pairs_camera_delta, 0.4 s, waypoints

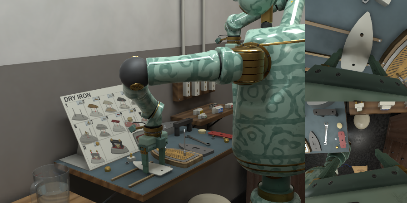R 383 -155 1750, 3 98 20, 50 -19 84, 110. L 5 235 1342, 3 98 21, 65 -17 74, 80. Base. Camera 525, -3 -98 -21

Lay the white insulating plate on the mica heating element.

L: position x=+4 y=-59 z=+2 rotation rx=+0.0 ry=-0.1 rz=+0.0 grip=-5 | base forward=+0 left=+0 turn_left=+0.0
